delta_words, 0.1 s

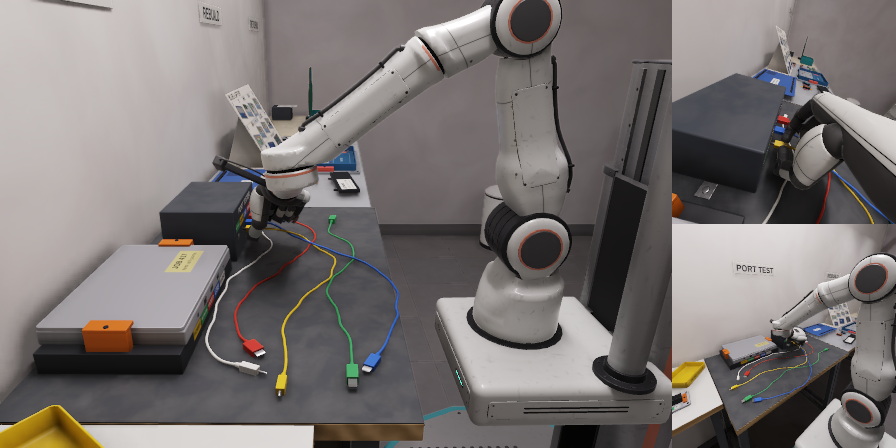R -174 380 967, -37 89 25, 11 -23 97, 0, tips 25 54 154, 26 81 157, 9 64 89, -15 61 80, -32 60 72. Base. Camera 417, 0 35 94, 100 0 0

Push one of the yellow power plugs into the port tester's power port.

R left 3 up 1 tipaway 0t503517492i503483491m500500500r500500499l501500500 B500500500
